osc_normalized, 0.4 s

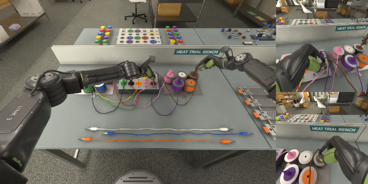R 683 -361 115, 14 60 -78, 98 -19 4, 3, tips 14 33 124, 16 57 126, 6 45 62, -10 43 56, -22 41 51. L 619 -91 103, 5 -62 -78, -100 -9 0, 3, tips 13 -34 124, 16 -57 126, 7 -45 63, -10 -43 56, -22 -42 51. Base. Head 0 50. Camera 102 -2 590, 64 0 -77, 0 -100 0

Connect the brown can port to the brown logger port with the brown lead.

[0.001, 0.000, -0.019, 0.000, 0.000, 0.000, 1.00, 0.000, 0.000, 0.000, 0.000, 0.000, 0.000, 0.000, 0.000, 0.000, 0.000, 0.000, 0.000, 0.000, 0.000, 0.000, -0.002, 0.002, -0.015, 0.000, 0.000, 0.000, 0.99, 0.000, 0.000, 0.000, 0.000, 0.000, 0.000, 0.000, 0.000, 0.000, 0.000, 0.000, 0.000, 0.000, 0.000, 0.000, 0.000, 0.000, 0.000, 0.000, 0.000]
